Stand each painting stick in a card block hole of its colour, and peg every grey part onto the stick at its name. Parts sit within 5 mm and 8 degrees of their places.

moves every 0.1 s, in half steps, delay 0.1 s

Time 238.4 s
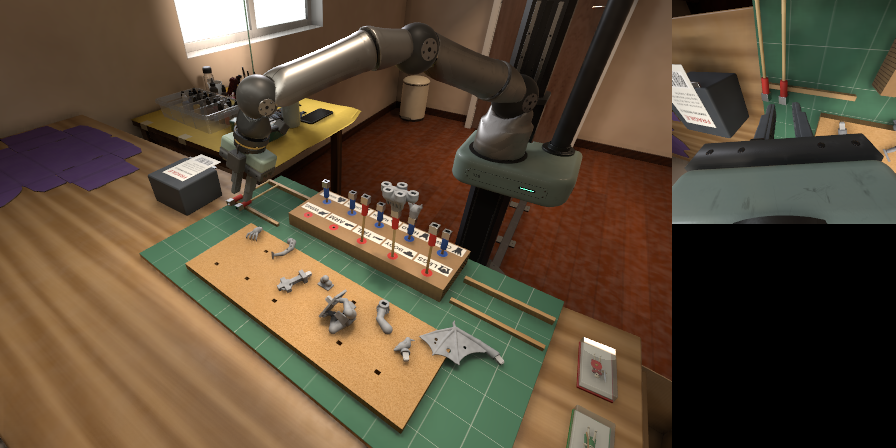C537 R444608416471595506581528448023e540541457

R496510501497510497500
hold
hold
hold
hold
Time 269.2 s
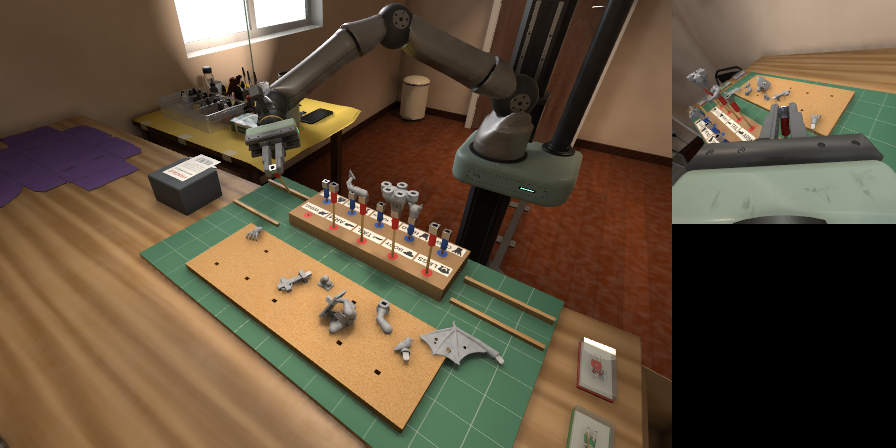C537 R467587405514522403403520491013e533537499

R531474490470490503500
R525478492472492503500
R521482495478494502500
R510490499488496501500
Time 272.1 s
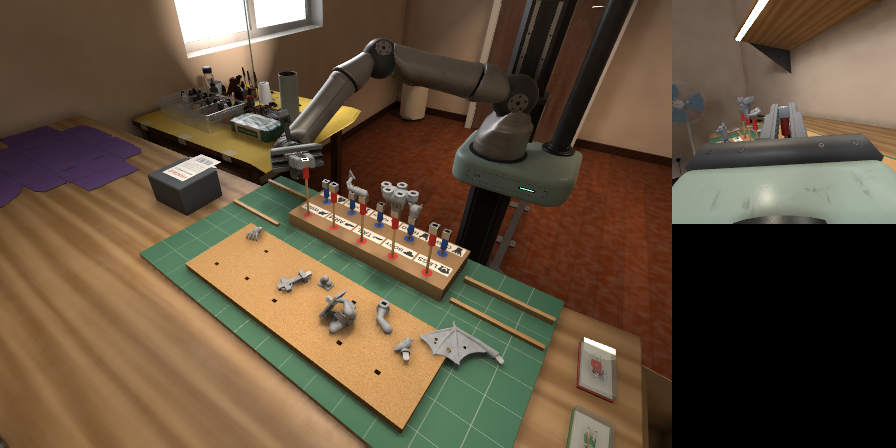C537 R484580401528467410405500470013e527557506

R500512500
R500512500
R500510500
R500512500
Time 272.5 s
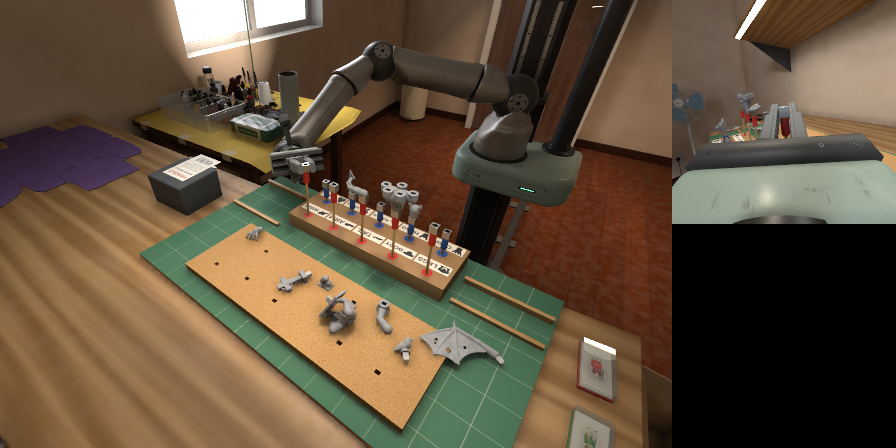C537 R484583401528467410405500470013e527558506

R500512500
R502512500500500502500
R506508500500500506500
R509508502500500508500
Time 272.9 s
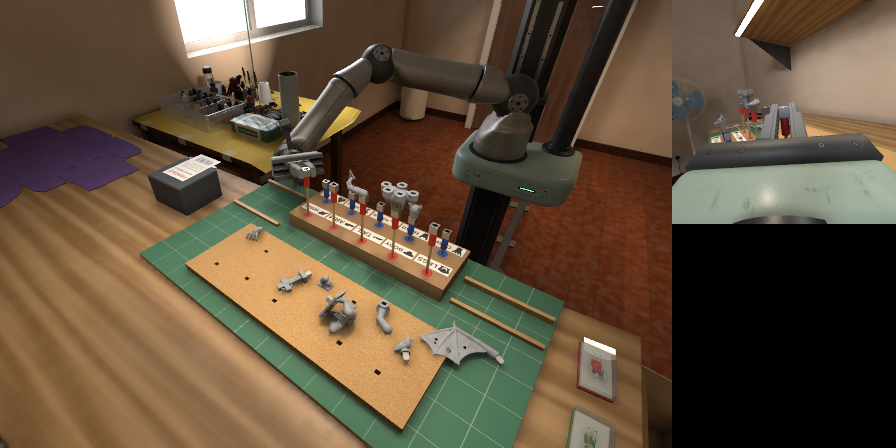C537 R484586401529467410405499470013e526560505

R506504500500500506500
hold
R500500500
R500500500500500502500
R500500500500500502512
hold
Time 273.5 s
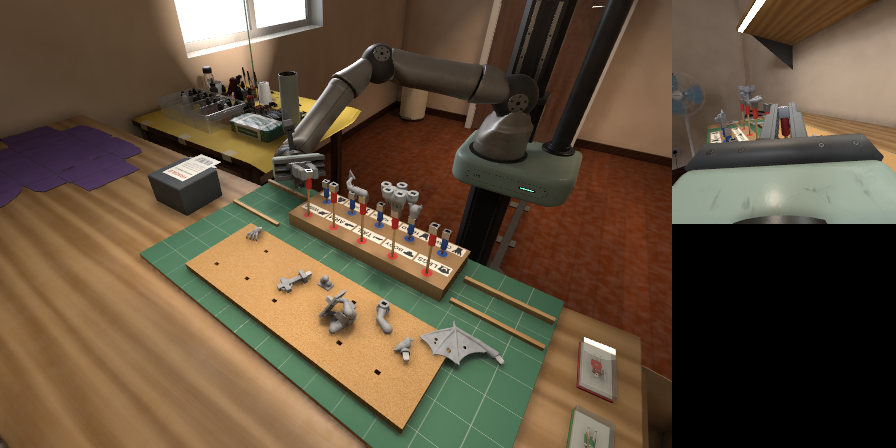C537 R485586401530468410405495470013e526560506

hold
hold
hold
R499502504
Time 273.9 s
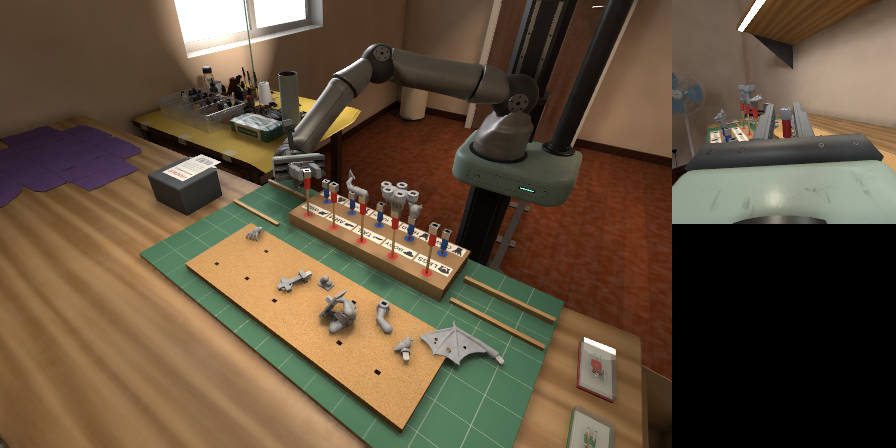C537 R485586401530468410405495470025e526560505

R496504509
R493508520
R491510529
R490508527
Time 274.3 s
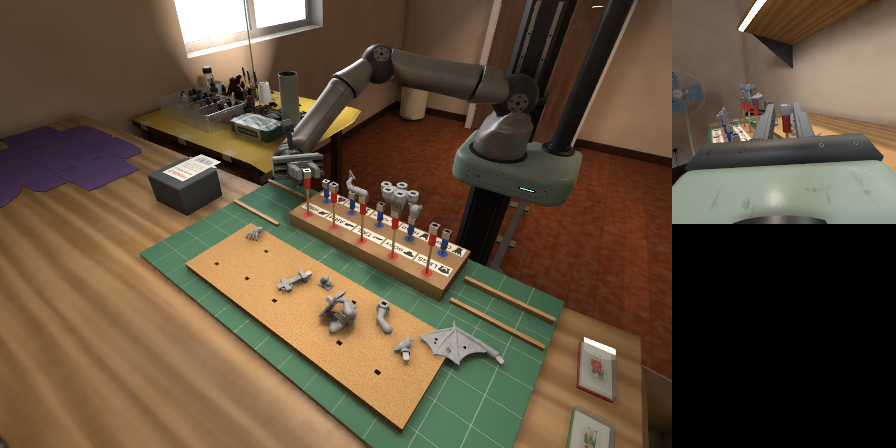C537 R484588404530468410405495470025e526560507

R494506518
R496504509
R499502504
hold
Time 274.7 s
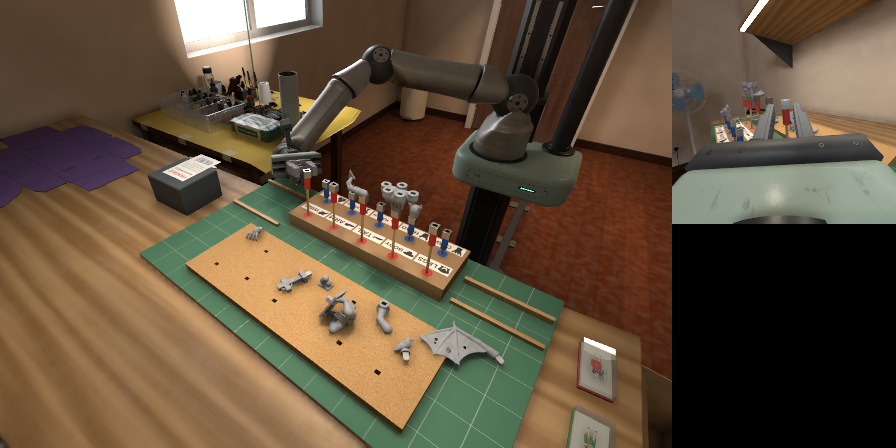C537 R483589408530468410405495470025e526561508

hold
R500484500500500500503
R500464500
R500436500
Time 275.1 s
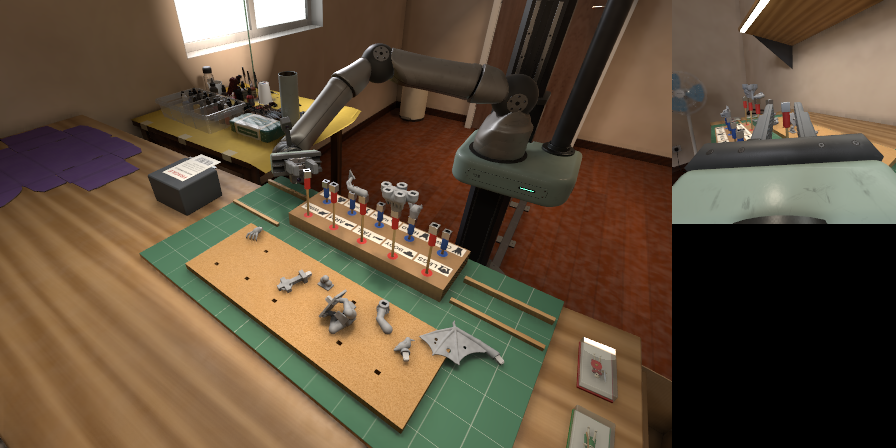C537 R483586408530468410405495470028e527560509

R500414500
R501404498500500502500
R504414493501498506500
R511436487503494514500
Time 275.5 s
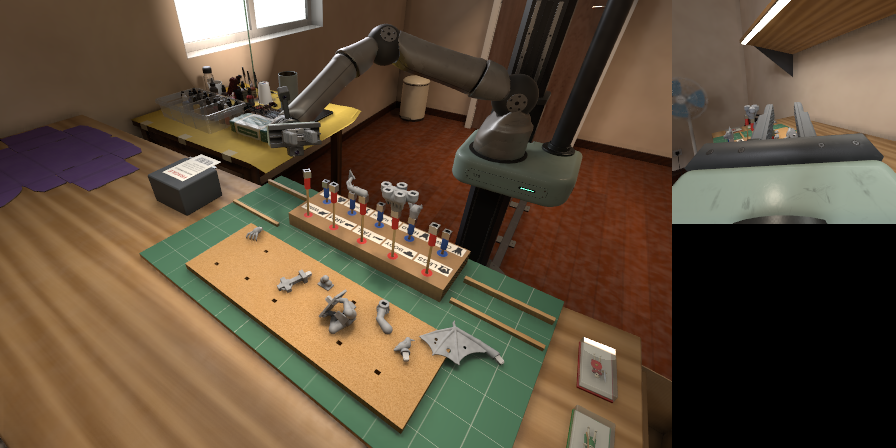C537 R483568407531469410405494470028e530549510

R515462480506492523500
R518484473507490529500
R521496470510488532500
R523502469510488532500
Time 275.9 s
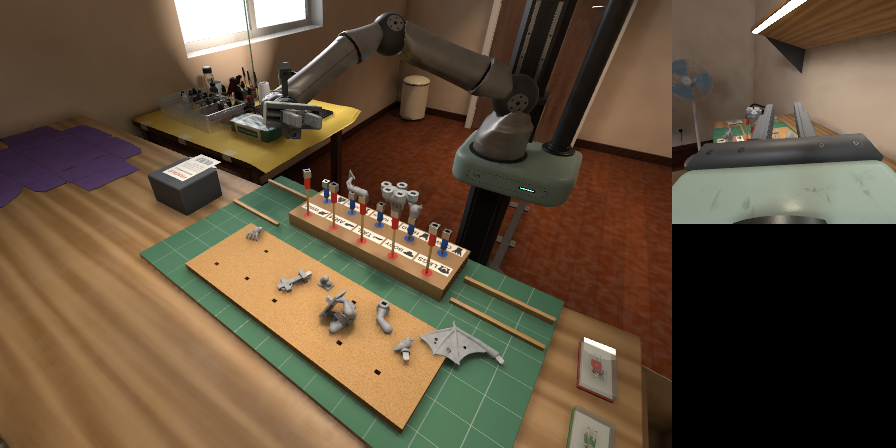C537 R487561402542480411410479463028e532542505

R523506469510488532500
R521508470510486532500
R521508470511486534500
R521510470510486532500
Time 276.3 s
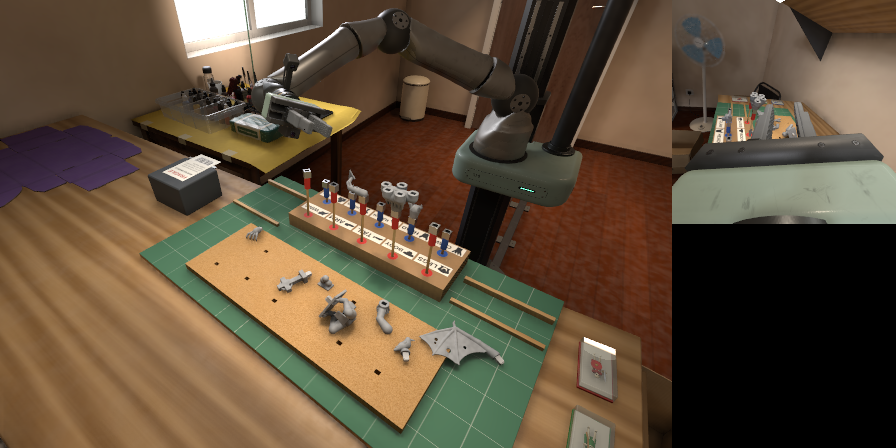C537 R492562396553499415422461451028e532539496

R523510469510486532500
R523512467512486532500
R521514470512486532500
R519516468510484532500
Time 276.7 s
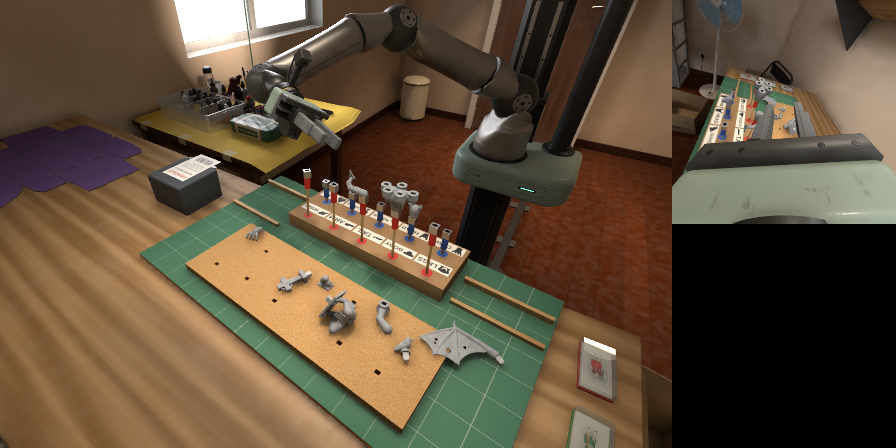C537 R496564389559521422439448440028e534536487

R521516468512484532500
R521518468512484532500
R521518470512484530500
R519520468512484530500
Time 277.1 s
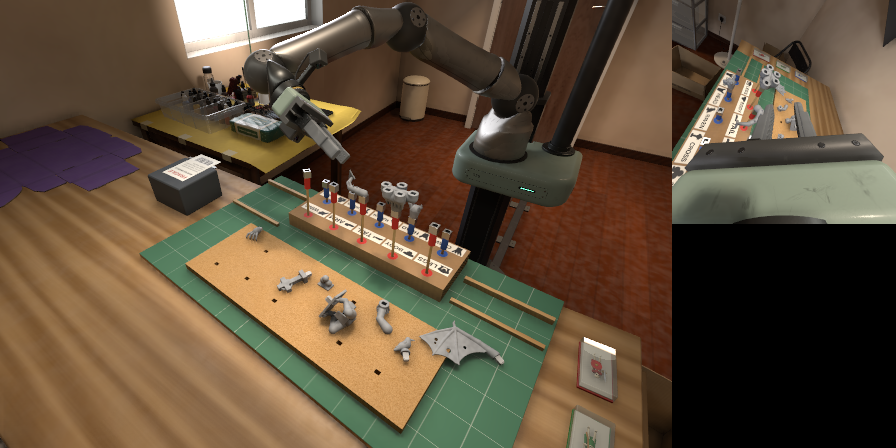C537 R501568382561542433461441429028e537534477

R520520466512484532500
R520522466512484532500
R521524468512482530500
R519528468512482530500
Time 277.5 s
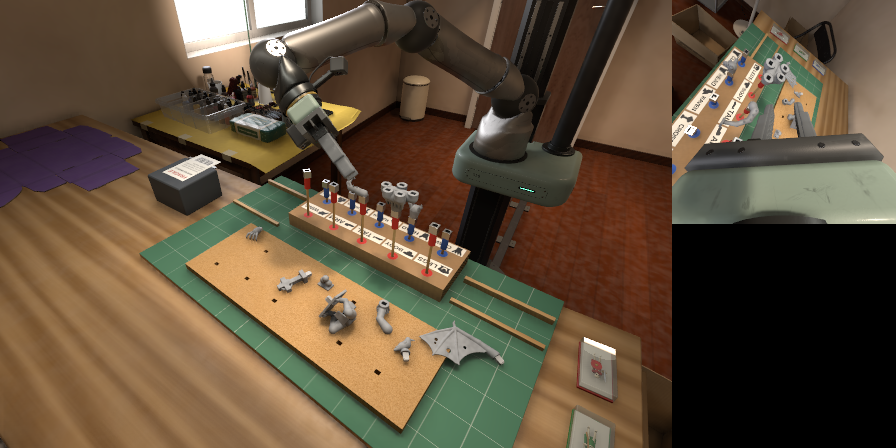C537 R505573375556562445485442420028e540532467

R518528466512482530500
R520528464512482530500
R520530464512480530500
R518532466511480528500
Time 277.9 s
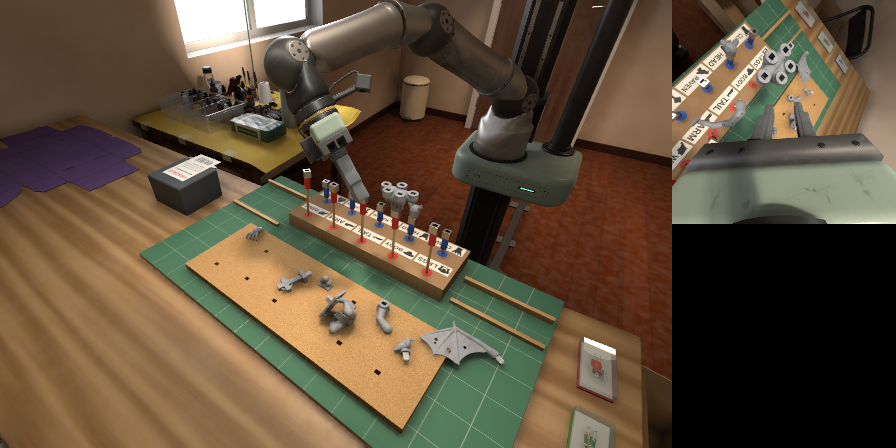C537 R509579367547578459509449414028e545532456

R518534466511482528500
R518534465512482530500
R518534465514480530500
R518538466513480528500
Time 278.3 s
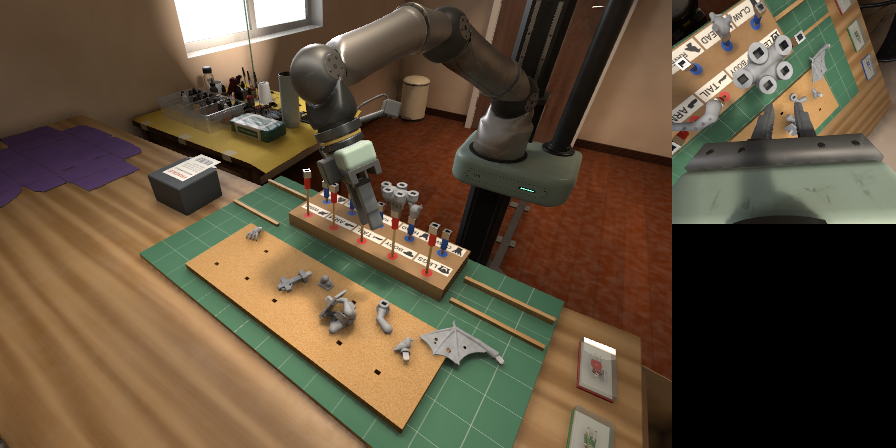C537 R513586359534590473532462413028e551533446

R518540465511480528500
R516538465512480530500
R516540465514480530500
R514542467513480528500
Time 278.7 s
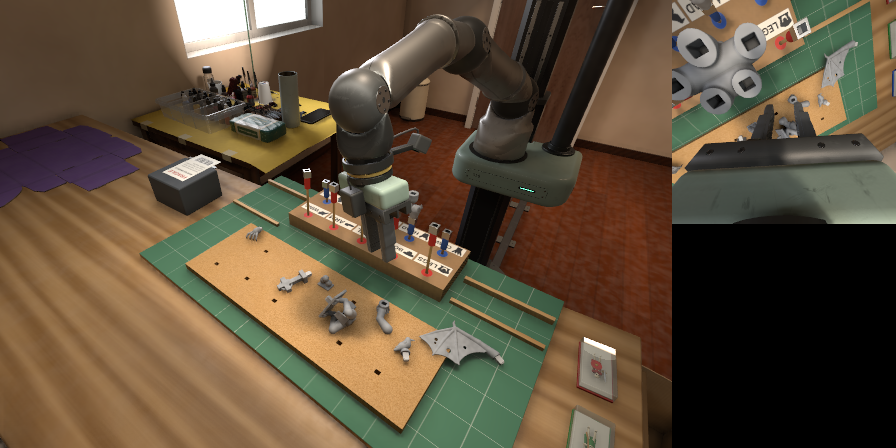C537 R517595352516598486552479417028e558535436

R513544470513480526500
R510542475510484522500
R508540482506488517500
R504530491504494509500
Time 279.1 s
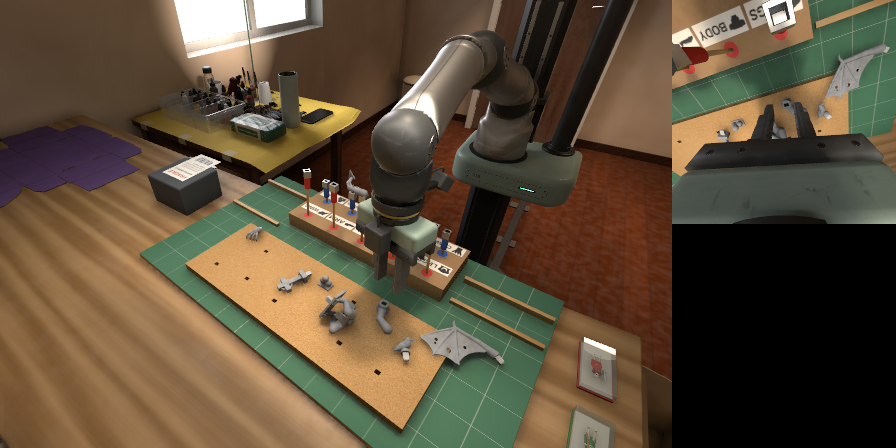C537 R520605345500600496565497424028e565540427

R501520496
hold
hold
hold
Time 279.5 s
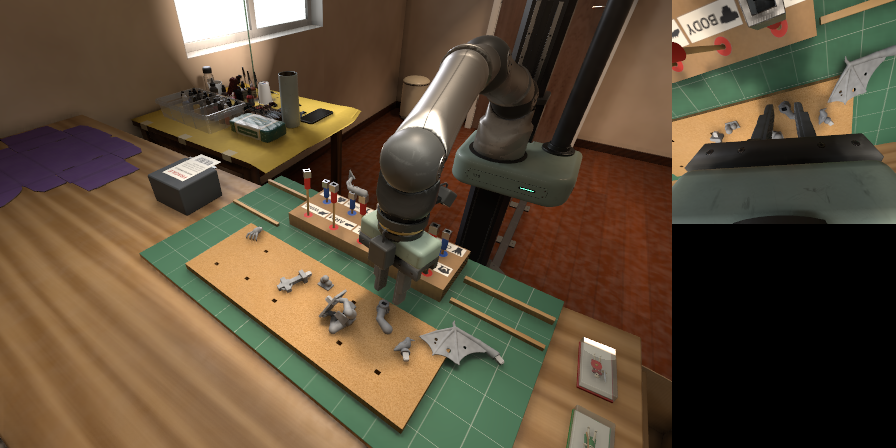C537 R520608344497600497566500425028e566541425

R500508500e493502506
R502516500500502500500
R500522500500504500500
R500526500498504500500
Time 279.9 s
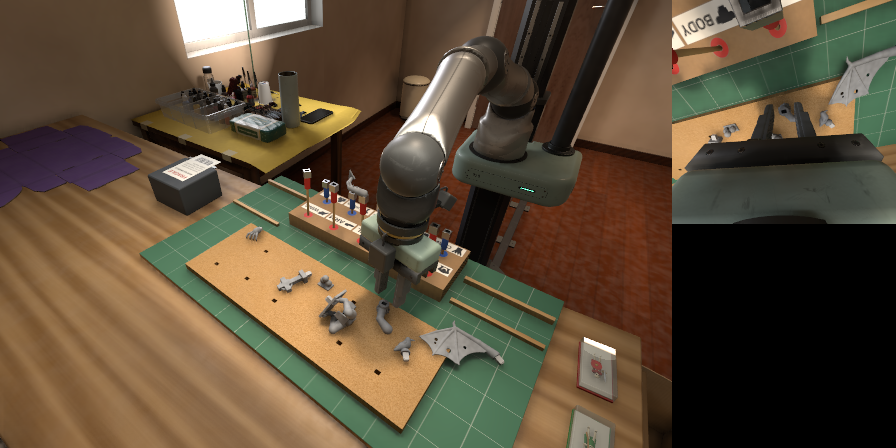C537 R520611344497600497566500424028e565542425

R500522500
R500512500
R500506500
hold
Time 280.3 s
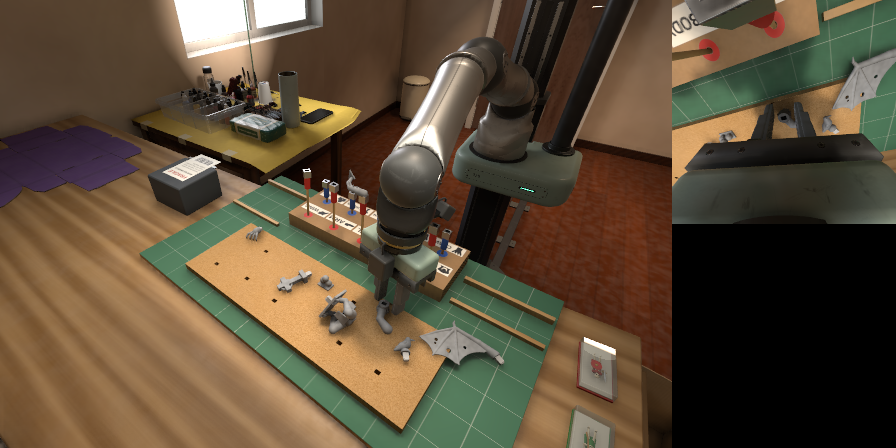C537 R520615344497600496564499424028e564542425

R500500500
hold
R500500500500500500494
hold
R500500500500500500494
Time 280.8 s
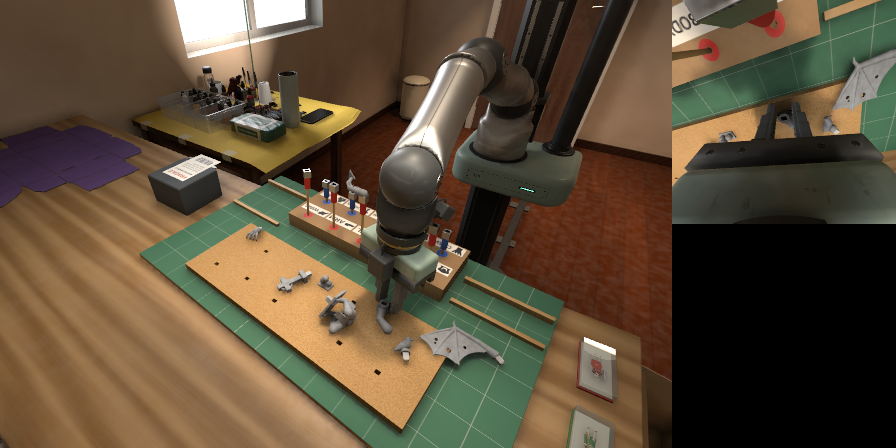C537 R520615344497600496564499424022e564542425

hold
R500500500500500500494
hold
hold
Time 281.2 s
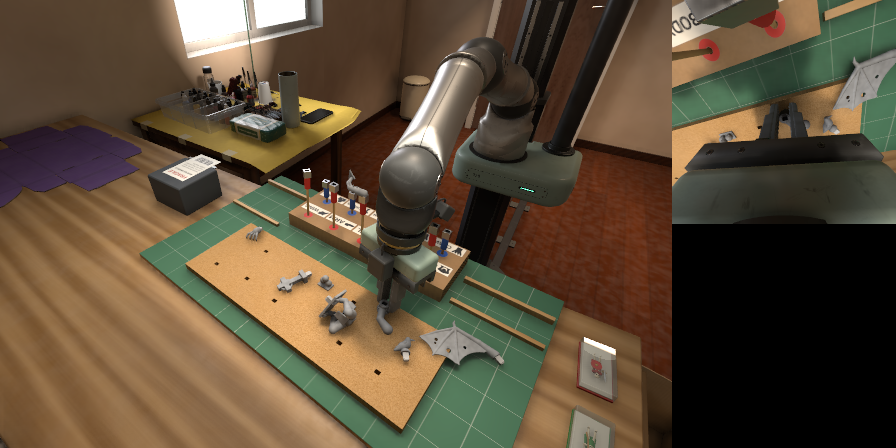C537 R520615344497600496564499424014e564542425

R500496500
R500494500500500500495
R500490500
R500488500
R500484500
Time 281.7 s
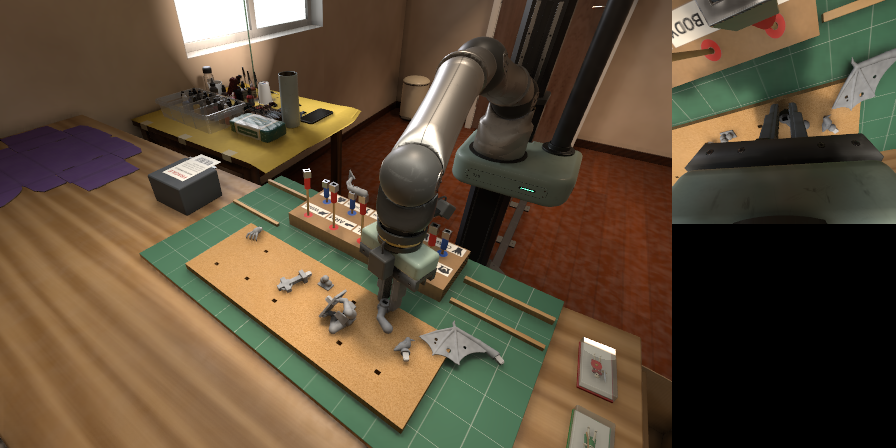C537 R520614344497600497565499424013e565542425

R500486500
R500492500
hold
hold
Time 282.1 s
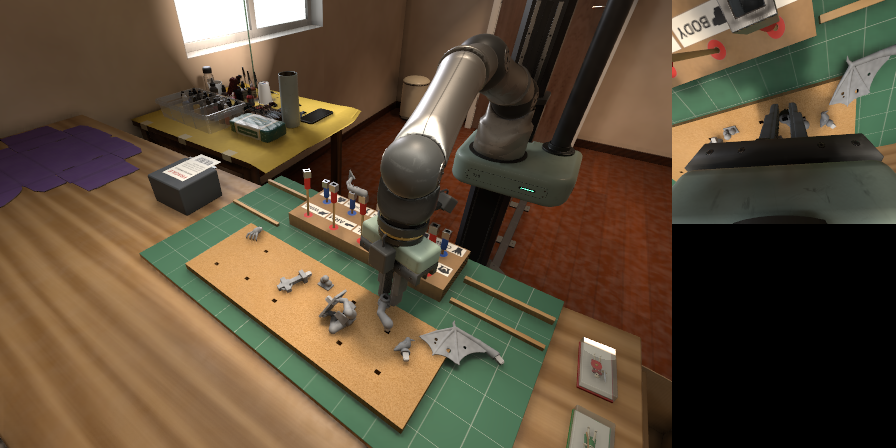C537 R520611345497600496564499424013e565541426

R500492500500500500508
R498482500
R497464505
R495448514
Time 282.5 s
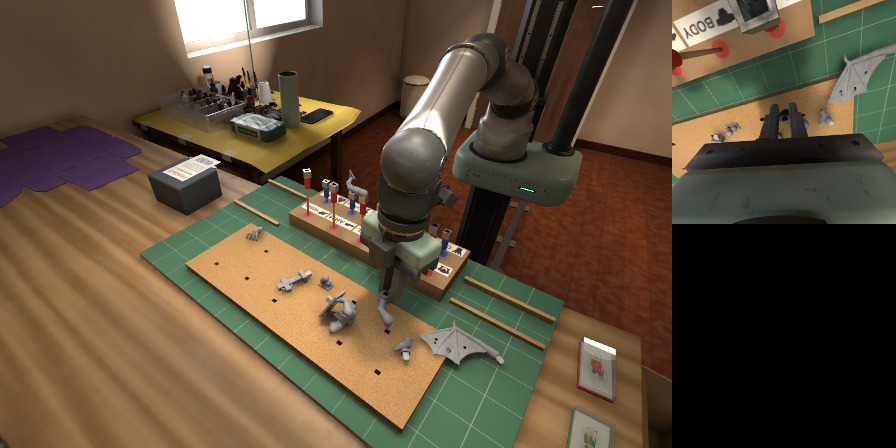C537 R520608345497600496564499424014e565541426

R489432532502500500500
R483424548504500501500
R476420562
R473424571502500501500
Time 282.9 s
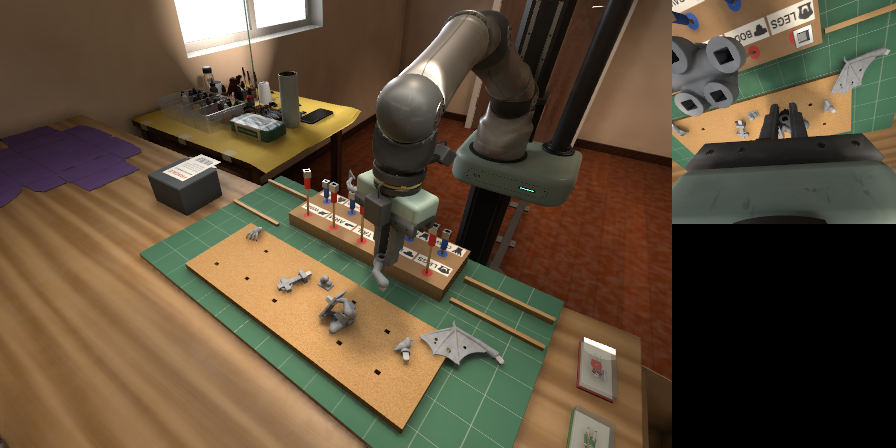C537 R517593353496600498565501424014e565532430

R470430578504500501500
R471438582504500501500
R470446586504500501500
R467452591504500501500
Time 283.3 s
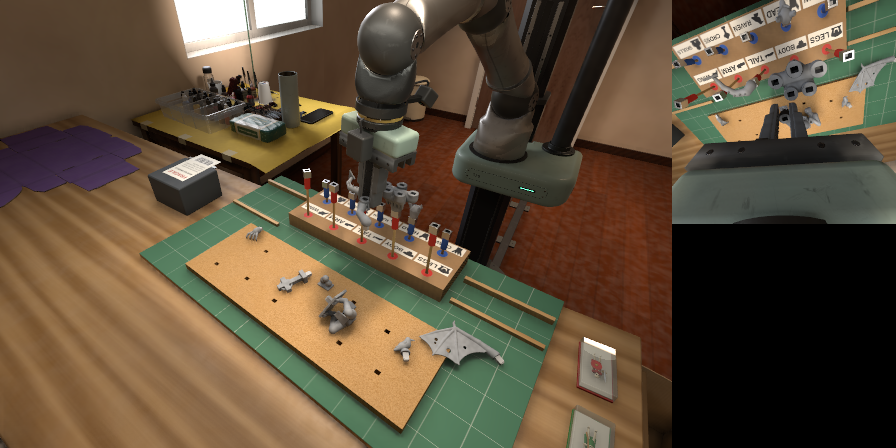C537 R511578370495600500564503424014e565519442

R466464593505500503500
R464476596505500503500
R465492591504500501500
R469508582504500501500
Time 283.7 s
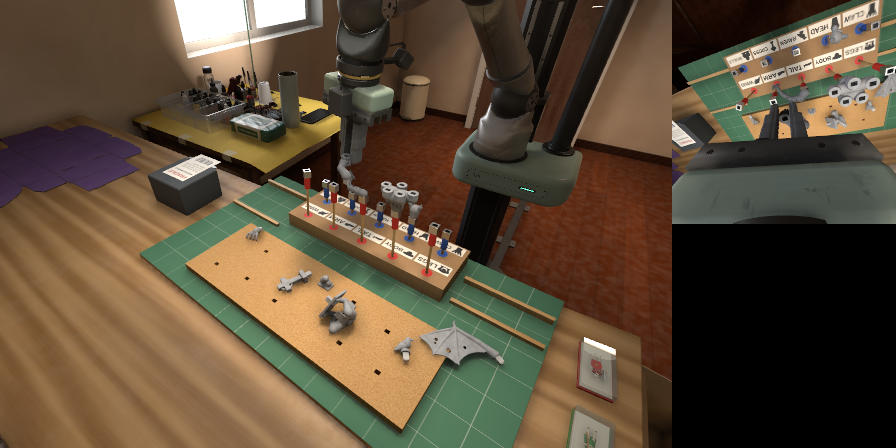C537 R503571391494600503564507424014e567509455

R478522559504500501500e496488534
R488528536
R494526516
R499516504
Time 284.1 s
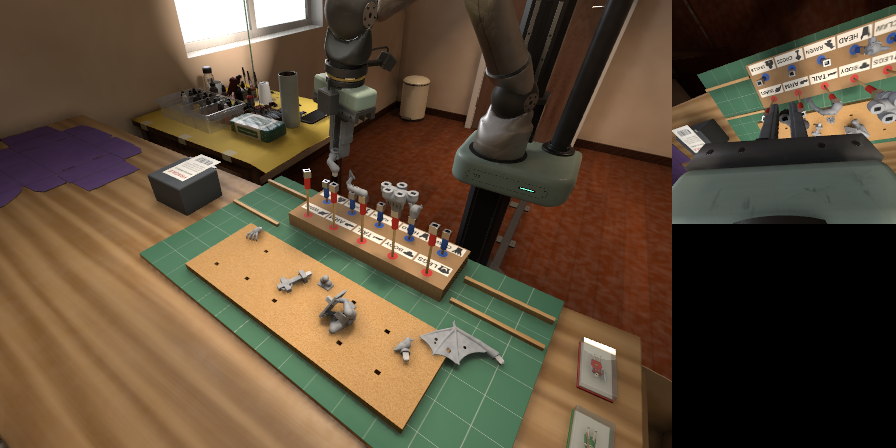C537 R499576403493600505564508424014e566505463

R500508498
hold
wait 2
R500502500
R502504500500500498500
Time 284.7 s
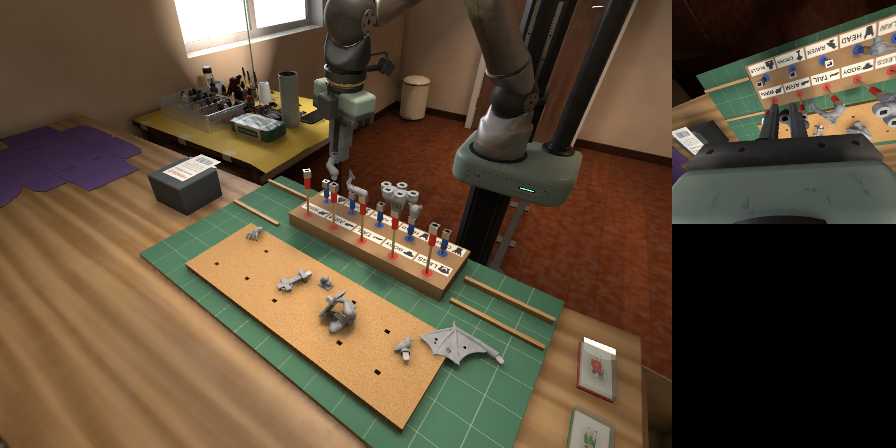C537 R499577403493600505564509424014e566505463

R502508500
R500510500
R500512500
R500510500
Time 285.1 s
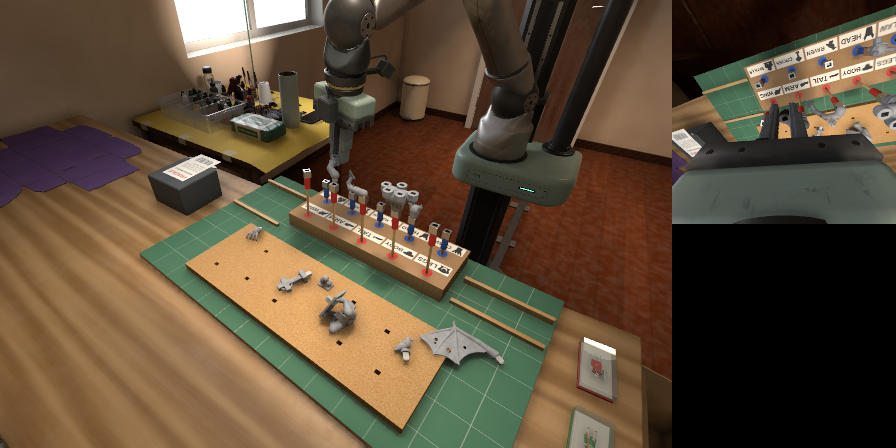C537 R499579402494600505564508424014e566506463

R500510500
R499512502
R497512505497498497500
R496508507495498495508
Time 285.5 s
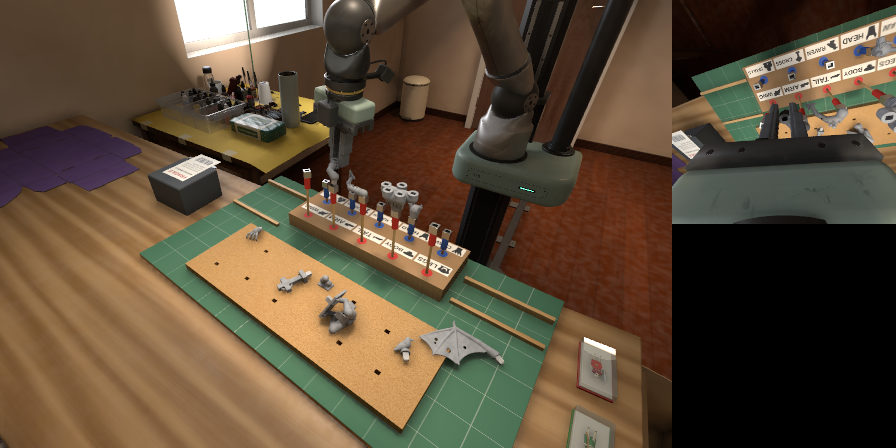C537 R499581403494600505564508424014e565506463

R494506508493498496500
R496504507493498498500
R496504507495498497500
R497502505497500497500
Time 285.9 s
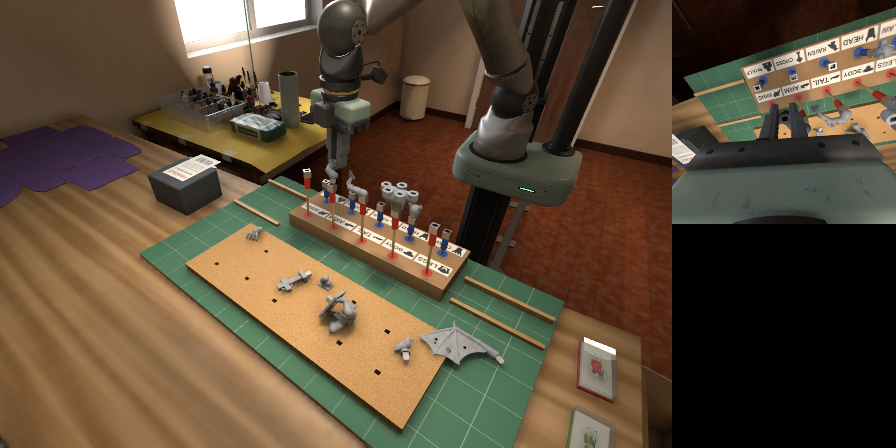C537 R498582404497600500566502425014e564506466

hold
R500502500500500500500
hold
R500500500
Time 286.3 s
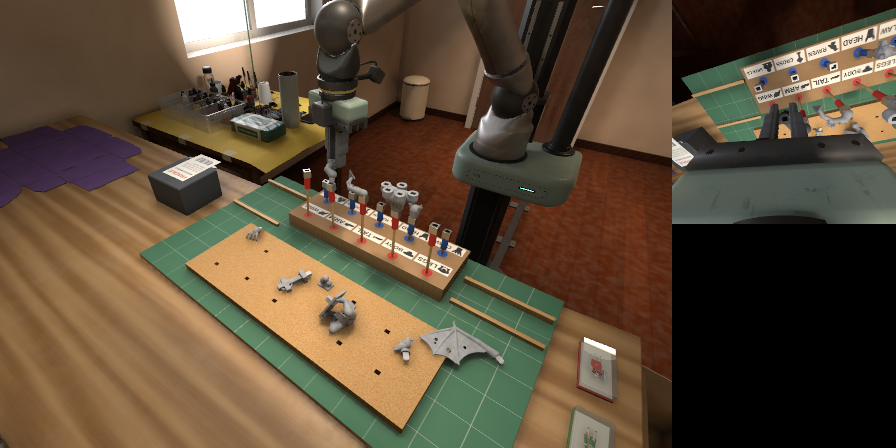C537 R498582405498600498566500425014e564506467

R500498500
R500496500
R500494500
R500492500
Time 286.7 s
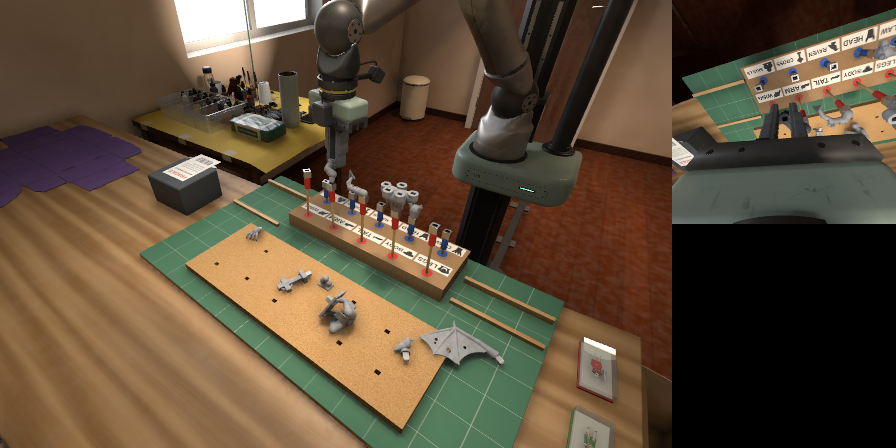C537 R498582405498600498566500425014e564506467

R500492500
R500494500
hold
hold
